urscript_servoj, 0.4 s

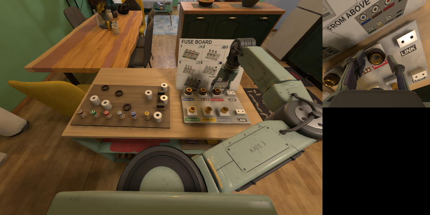R joints 73 100 -90 77 -81 92 -146, 723 -341 68, 0 0 -100, -51 -86 0, 60. Torso joints 596. Base. Head 1 53. Camera 230 1 536, 60 1 -80, 1 -100 0
servoj([1.2799, 1.7383, -1.5682, 1.3433, -1.4100, 1.6117, -2.5425])
rq_move(127)
set_torso([0.596])
set_base([0.000, 0.000, 0.0000])
set_head([0.0135, 0.9316])

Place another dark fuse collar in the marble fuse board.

servoj([1.2998, 1.8060, -1.4979, 1.5264, -1.3401, 1.6516, -2.3930])
